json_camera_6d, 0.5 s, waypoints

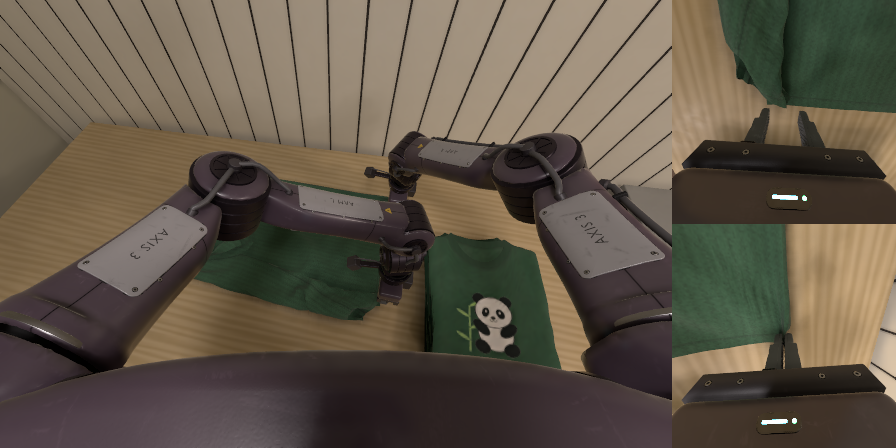R 183 -76 883, 6 29 96, 20 -94 27, 2. L 122 167 707, 0 53 85, 21 -83 52, 41. Base. Head 0 58. Camera 736, 0 -53 -85
{"right": {"position": [0.183, -0.076, 0.883], "rotation": [-0.978, -0.174, 0.113, 0.199, -0.942, 0.269], "gripper": 0.002}, "left": {"position": [0.122, 0.167, 0.707], "rotation": [-0.977, -0.180, 0.111, 0.212, -0.827, 0.521], "gripper": 0.041}, "base": [0.000, 0.000, 0.000], "head": [-0.003, 1.012]}

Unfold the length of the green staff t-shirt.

{"right": {"position": [0.183, -0.076, 0.883], "rotation": [-0.978, -0.173, 0.113, 0.198, -0.943, 0.268], "gripper": 0.001}, "left": {"position": [0.119, 0.158, 0.686], "rotation": [-0.977, -0.180, 0.110, 0.211, -0.827, 0.521], "gripper": 0.044}, "base": [0.000, 0.000, 0.000], "head": [-0.005, 1.011]}
